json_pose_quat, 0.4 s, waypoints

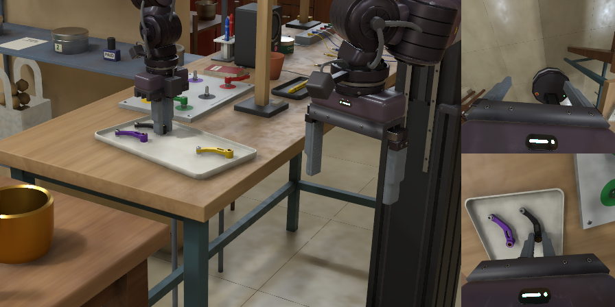R 236 -429 19, 0 0 -100, -100 -3 0, 15. L 472 217 182, 0 0 -100, 0 -100 0, 110. Base. Camera 1220 732 578, -66 -65 -38, -70 71 2
{"right": {"position": [0.236, -0.429, 0.019], "rotation": [0.001, -0.717, 0.697, 0.002], "gripper": 0.015}, "left": {"position": [0.472, 0.217, 0.182], "rotation": [0.000, -1.000, 0.000, 0.001], "gripper": 0.110}, "base": [0.000, 0.000, 0.000]}

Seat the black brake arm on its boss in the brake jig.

{"right": {"position": [0.235, -0.429, 0.036], "rotation": [0.001, -0.717, 0.697, 0.001], "gripper": 0.000}, "left": {"position": [0.473, 0.217, 0.182], "rotation": [0.000, -1.000, 0.000, 0.000]}}
